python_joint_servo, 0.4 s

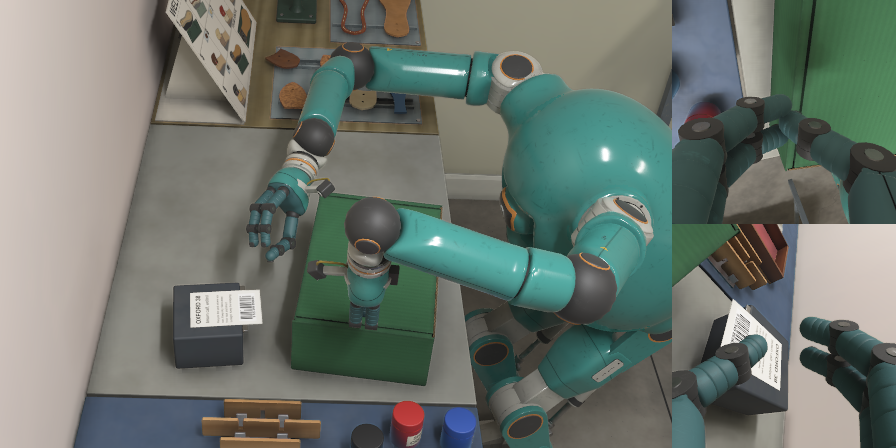R joints 114 48 -67 92 65 -23 49, 652 133 154, 49 84 -25, 45 1 89, 22, tips 0 -20 145, 12 19 147, -12 18 147. L joints 150 83 -100 72 -54 105 -84, 537 333 186, -8 -24 -97, -29 -92 26, 0, tips 0 5 144, 12 -3 146, -12 -4 146. Torso joints 325. Base. Camera 833 1269 1231, -19 -72 -67, -98 21 5
right.servo_j([1.992, 0.833, -1.169, 1.611, 1.133, -0.404, 0.860])
right.gripper.move(0.022)
right.move_thumb(0.000, -0.020, 0.145)
right.move_index(0.012, 0.019, 0.147)
right.move_middle(-0.012, 0.018, 0.147)
left.servo_j([2.612, 1.444, -1.746, 1.257, -0.934, 1.824, -1.463])
left.gripper.move(0.000)
left.move_thumb(0.000, 0.005, 0.144)
left.move_index(0.012, -0.003, 0.146)
left.move_middle(-0.012, -0.004, 0.146)
torso.move(0.325)
base.move(0.000, 0.000, 0.000)

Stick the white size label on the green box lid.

right.servo_j([1.947, 0.801, -1.185, 1.537, 1.469, -0.402, 0.786])
right.gripper.move(0.021)
right.move_thumb(0.000, -0.020, 0.146)
right.move_middle(-0.012, 0.019, 0.147)
left.servo_j([2.611, 1.444, -1.746, 1.258, -0.934, 1.824, -1.463])
left.move_thumb(0.000, 0.004, 0.144)
left.move_index(0.012, -0.002, 0.146)
